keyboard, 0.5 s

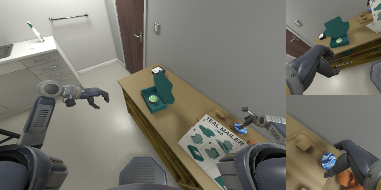R 720 659 271, 0 100 0, 81 0 59, 96, tips 15 -12 123, 21 106 124, 4 106 126, -13 107 122, -28 105 102. L -236 465 310, 18 98 -6, -70 9 -71, 45, tips 15 -17 125, 21 -77 125, 4 -77 125, -12 -78 122, -28 -80 109. Base. Head -1 51. Camera 1561, 0 78 63, 100 0 0

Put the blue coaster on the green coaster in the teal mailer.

R> d10 f5 s10 e2 L> x1
